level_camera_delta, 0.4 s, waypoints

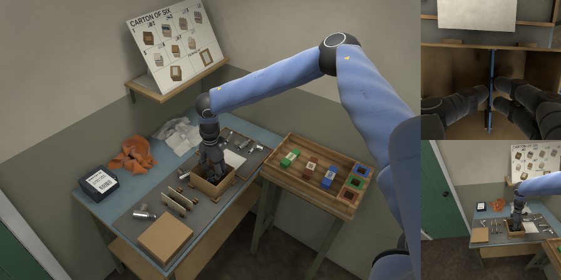R 7 912 803, 5 100 -4, 78 -6 -63, 6, tips 0 -15 176, 15 14 178, -15 14 178. Base. Camera 988, 0 67 75, 100 0 0

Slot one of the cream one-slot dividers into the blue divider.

R495449495500506500503t500498500i500502500m500501500 B500500500
